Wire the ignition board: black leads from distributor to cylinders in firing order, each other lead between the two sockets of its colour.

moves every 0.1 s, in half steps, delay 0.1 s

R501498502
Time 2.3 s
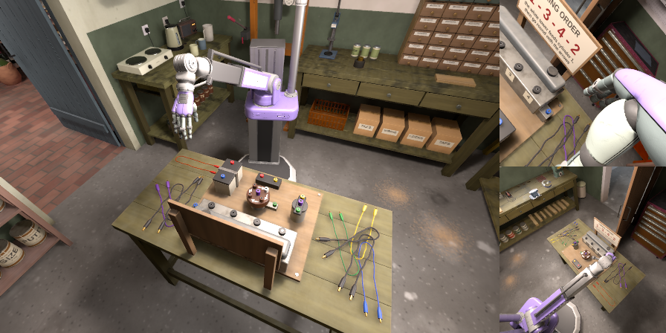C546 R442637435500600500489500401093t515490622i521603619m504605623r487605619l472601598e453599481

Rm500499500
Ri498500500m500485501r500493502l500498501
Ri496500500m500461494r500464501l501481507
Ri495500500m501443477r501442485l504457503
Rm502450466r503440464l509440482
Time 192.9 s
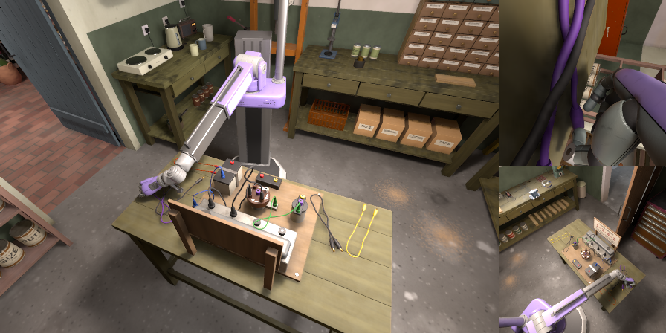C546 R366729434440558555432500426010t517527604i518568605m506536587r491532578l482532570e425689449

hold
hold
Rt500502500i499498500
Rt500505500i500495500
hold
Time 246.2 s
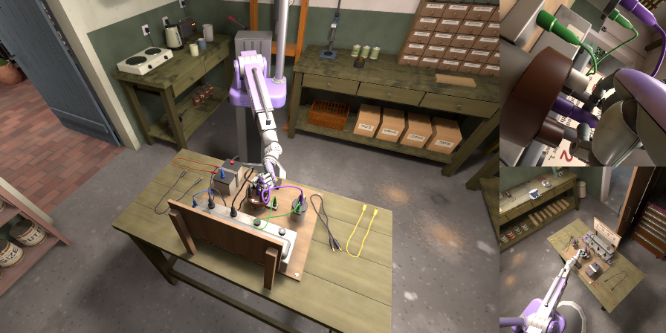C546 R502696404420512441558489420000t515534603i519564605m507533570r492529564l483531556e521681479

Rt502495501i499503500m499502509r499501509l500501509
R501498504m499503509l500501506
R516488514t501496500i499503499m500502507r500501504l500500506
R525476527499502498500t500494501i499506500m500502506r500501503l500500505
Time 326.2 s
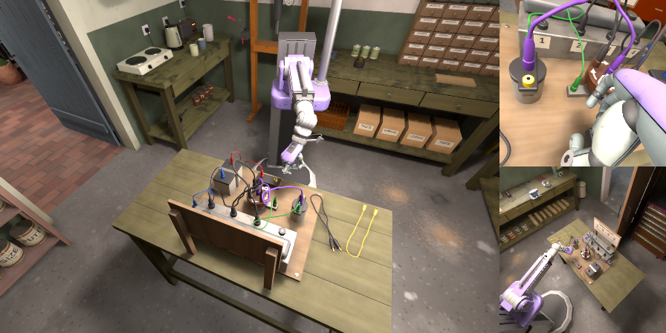C546 R550692421523596485416512447020t517521605i517575605m507537587r492531578l482532570e558641473

B527558501
B527557501
B526555501
B524551501
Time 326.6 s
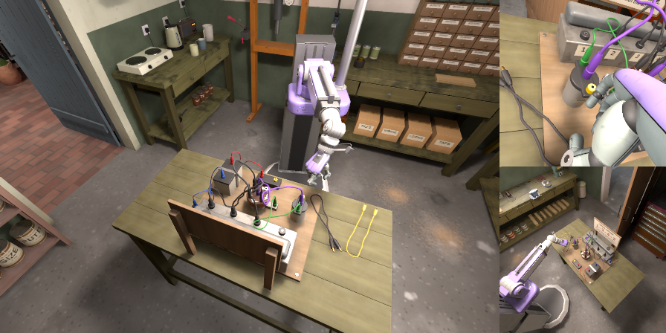C546 R574692406523596485416512447020t517521605i517575605m507537587r492531578l482532570e582641458

B521544500
B517535500
R493498505 B513527500
B508516501
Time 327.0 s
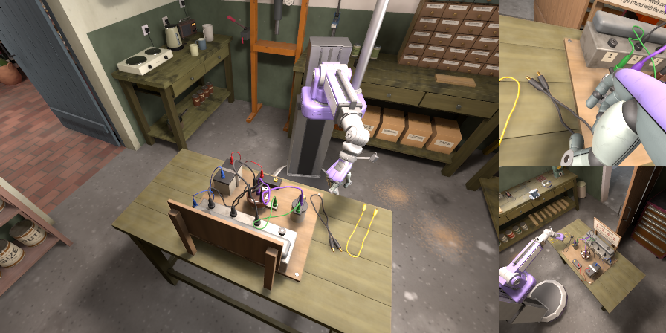C546 R591693395523596485416512447020t517521605i517575605m507537587r492531578l482532570e601641446

hold
hold
R496500501t499500500 B500500500
R496510489501504504500t500503499i500497500
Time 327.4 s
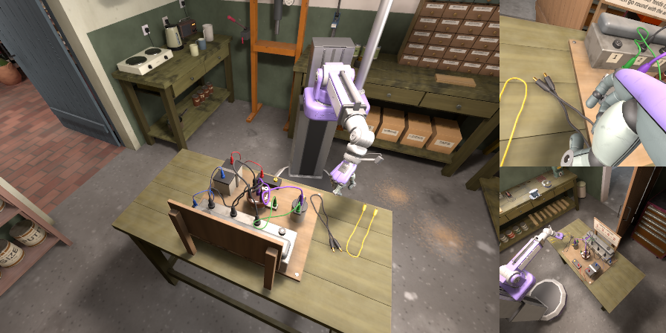C546 R593692393523596485416512447020t517521605i517575605m507537587r492531578l482532570e604642444

R492520473505508507500t500505499i500495500
R484532455507510508500
R478542444508512512500t501504499i501496500
R476552439508514512500i500497500
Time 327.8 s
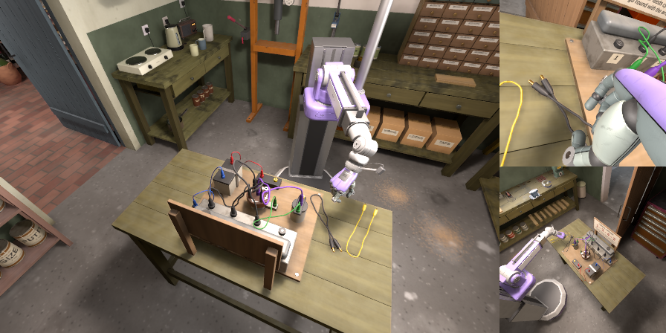C546 R591698386517598488413510452014t517525604i517571605m507537587r492531578l482532570e606645436

R476556439508512512500
R474560439508512512500t500501500i501496499m500499499r500500499l501500500
R473562442507512513500t500499500i500499500m499500500r499500500l500500501
R476562449506512511500t499500500i500499500
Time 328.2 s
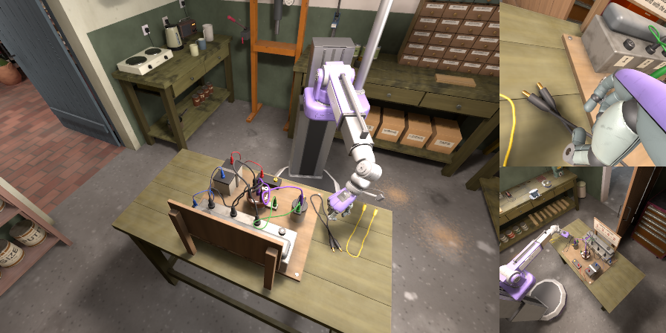C546 R585711372508599493408505461009t518527604i518567605m507536586r492531578l482532570e606656417

R479564459503512509500t500500501i500501501m500500501
R488554479
R496540495r501500500
R499522503
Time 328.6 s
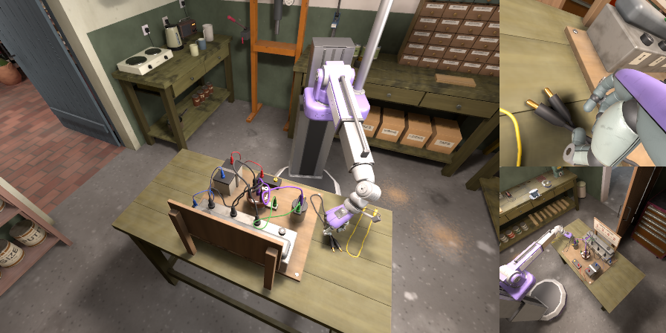C546 R582724365502600496405500467010t517527604i518568605m506536587r491531578l481532571e606668405

R499506503500500500500
R499498503r500500499
hold
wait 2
R503500490t500504499i500496499
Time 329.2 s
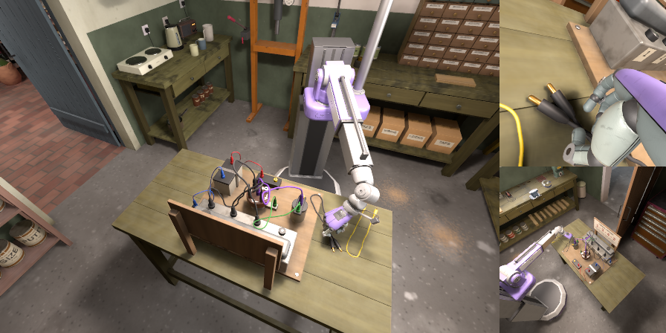C546 R582726365502600496405500467010t518527605i518568605m506536587r492531578l482532571e606671405

R507502478501500502500t500505499i500495499
R512504468i500495499
R511508466502500499500t500503500i501495499
R508514474i501495499
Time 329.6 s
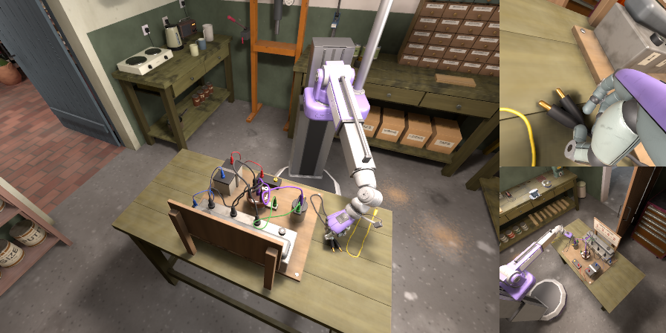C546 R583727361501600496405500467003t518531604i518563605m506536587r492531578l482532571e608672400

R506518487t500502500
R510512505t500503500
R517504517t500503500i500499500
R520498520t500503500
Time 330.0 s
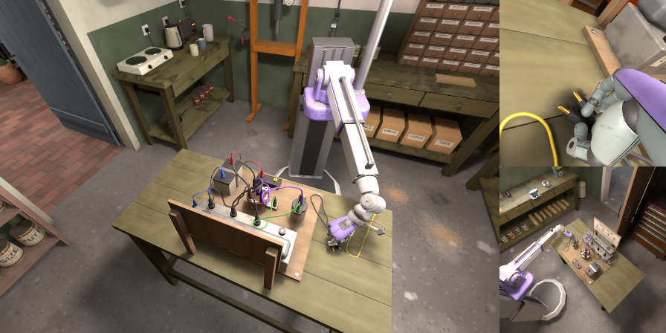C546 R585731357501600497405500467000t518535604i519559604m506536587r492531578l482532571e610675396

R521498522t500502498i500496498m500500498r500500498l501500499
R520500520m500499497r500499496l501500497
R517500519t501502498r500499497l501500498
R511500513t500500501i500500501m500500501r500500501l500500501
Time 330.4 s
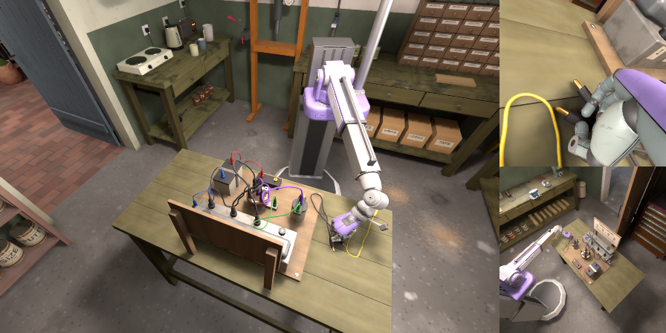C546 R590730361501600497405500467000t517536603i519557603m507536585r492531577l482532569e614674400

R505500507t500499502i500503502
Rt499498502i499504503m500501502
Rt500498501i499504503
Rt500497500i499504502l500500501
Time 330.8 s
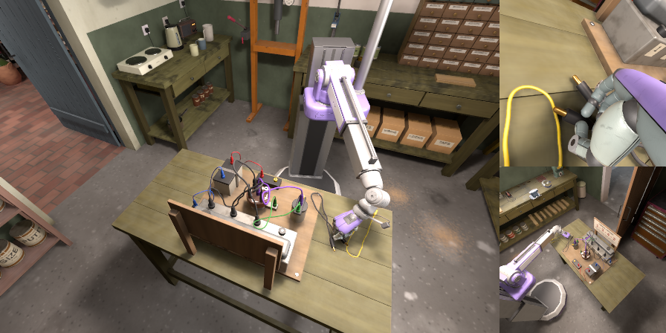C546 R591730363501600497405500467000t518536604i520557602m507536586r492531578l482532570e615674402

Rt500496501i499506502
R499502503500500500500t500493500i498511503
Ri498511502
Ri499505501l501501500
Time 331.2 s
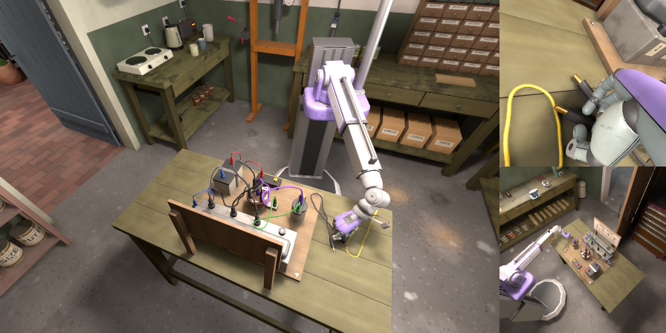C546 R591731363501600497406500467004t517531605i518564604m507536586r492531578l481531570e615675402

R499496503t500499499i500501500
R496484512i500498500
R492472520
R493478517
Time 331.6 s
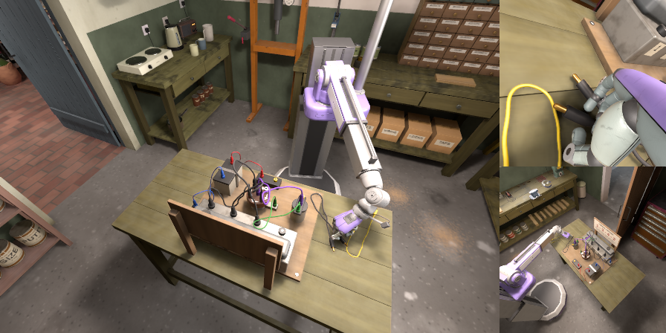C546 R591730364501600497406500467010t517527604i517569605m507536586r492531578l482532570e615674403

hold
hold
hold
R497506492500490500500
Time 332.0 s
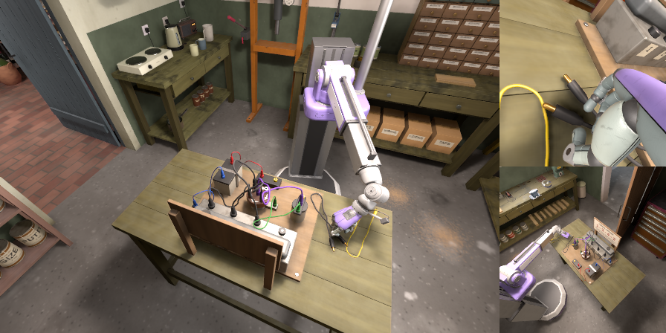C546 R591727366501600497406500467010t517527604i517568605m507536586r492531578l482532570e614671405

R496516482500480500500
R497526484500478500500
R497528492498482501500
R497518499498490501500
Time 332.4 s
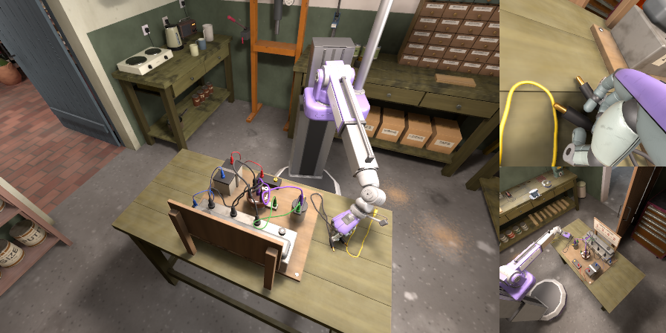C546 R590732363501600497411500455010t517527604i517568605m507536586r492531578l482532570e613674404

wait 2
Rt500501500i500498500
Rt500505500i501495500
hold
Ri501495499
